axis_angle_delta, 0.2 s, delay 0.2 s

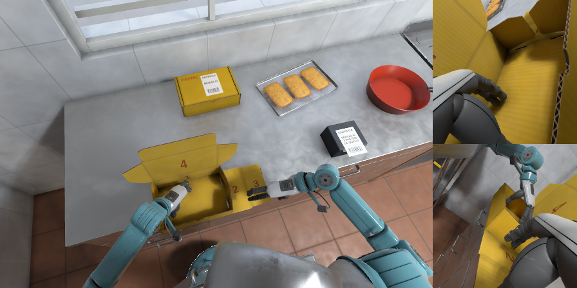R 297 -191 949, 5 26 -97, 20 94 26, 96, tips 15 -12 123, 21 104 125, 4 106 126. L 366 101 916, 2 -1 -100, -75 66 -2, 88, tips 15 4 124, 21 -98 125, 4 -98 125. Base. Camera 147 39 1777, 43 -13 -89, -26 -97 1

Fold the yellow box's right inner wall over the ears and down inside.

right position: -0.8 -1.5 0.3; rotation: 0.88 -0.25 -0.40 3.1; gripper: 9.6; thumb: 0.0 0.0 0.0; index: 0.0 0.2 0.0; middle: 0.0 0.0 0.0
left position: -0.4 0.2 -1.7; rotation: 0.27 0.96 0.10 1.0; gripper: 9.3; thumb: 0.4 0.1 0.0; index: 0.0 0.0 0.0; middle: 0.0 -0.9 0.0
base: 0.0 0.0 0.0
